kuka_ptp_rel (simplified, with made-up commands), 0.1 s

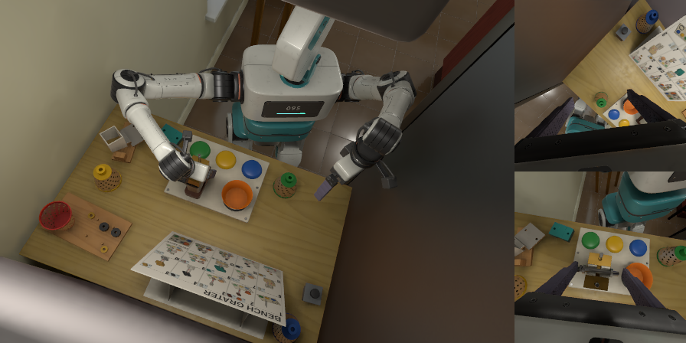R joints 145 63 -131 101 -44 109 59, 315 -328 172, -39 18 -90, 40 91 1, 106. L joints 143 0 -120 43 -34 112 -110, 461 60 359, 0 0 -100, 50 -87 0, 128. Torso joints 330. Base. Camera 769 -301 1171, -39 16 -91, 9 99 13

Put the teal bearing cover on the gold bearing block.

R: PTP_REL {A1 0.52, A2 -0.66, A3 0.73, A4 -1.13, A5 0.89, A6 1.30, A7 0.28}
